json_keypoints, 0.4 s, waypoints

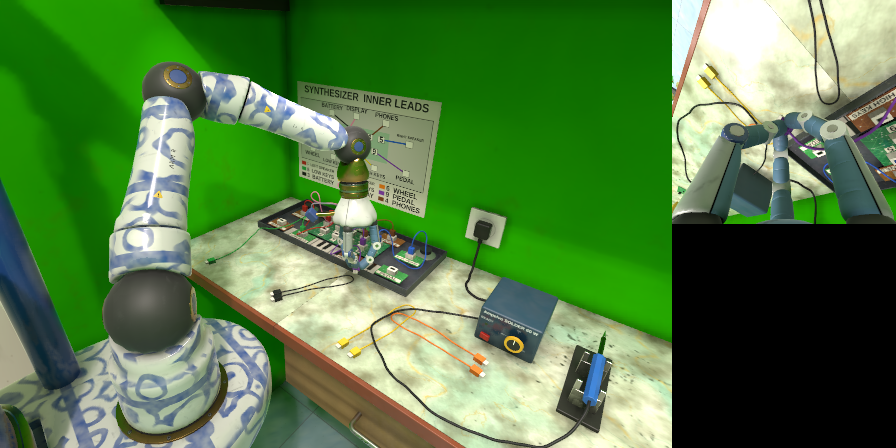R 473 12 968, -7 -19 -98, 93 35 -14, 3, tips 0 -5 142, 13 2 145, -11 1 145. Base. Camera -34 -445 1427, 61 63 -47, 73 -68 3
{"arm": {"points": [481.5, 35.1, 1085.9, 461.8, 8.1, 970.0, 483.5, 16.4, 966.8], "thumb": [0.0, -4.7, 142.3], "index": [12.7, 2.1, 145.3], "middle": [-11.5, 1.5, 145.4]}, "base": [0.0, 0.0, 0.000]}

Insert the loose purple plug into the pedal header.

{"arm": {"points": [497.6, -6.2, 1112.7, 522.3, -16.6, 995.3, 540.8, -11.1, 1000.4], "thumb": [0.0, -0.8, 140.1], "index": [-8.3, -2.9, 133.3], "middle": [9.5, -2.5, 133.4]}, "base": [0.0, 0.1, 0.000]}
